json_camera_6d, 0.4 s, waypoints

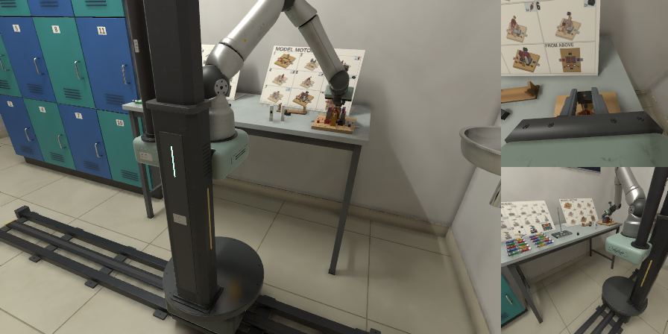R 404 -298 1264, 31 15 94, 92 18 -33, 27. Base. Camera 1141, 2 -90 -44
{"arm": {"position": [0.404, -0.298, 1.264], "rotation": [0.223, -0.971, 0.082, 0.924, 0.184, -0.334], "gripper": 0.027}, "base": [0.000, 0.000, 0.000]}

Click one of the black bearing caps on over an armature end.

{"arm": {"position": [0.404, -0.293, 1.267], "rotation": [0.224, -0.971, 0.082, 0.924, 0.185, -0.335], "gripper": 0.000}, "base": [0.000, 0.000, 0.000]}
